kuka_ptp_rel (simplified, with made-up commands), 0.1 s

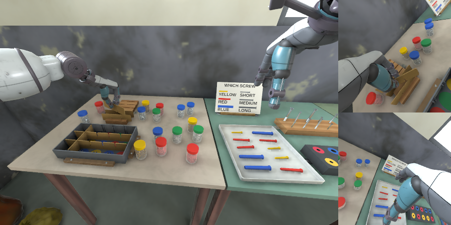R joints 138 47 -73 121 75 -97 70, 669 -116 306, 0 0 -100, 100 0 0, 119, tips 21 -14 152, 30 130 154, 6 130 155. L joints -30 100 67 102 86 -54 14, 744 504 106, 0 1 -100, -98 19 1, 0, tips 21 -49 153, 34 -66 155, 9 -68 154. Torso joints 287. Camera 260 29 456, 79 27 -55, 32 -95 0

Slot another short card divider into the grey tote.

L: PTP_REL {A1 0.25, A2 -1.07, A3 0.05, A4 0.52, A5 2.88, A6 -0.25, A7 -5.16}
L: GRIP(0.2)
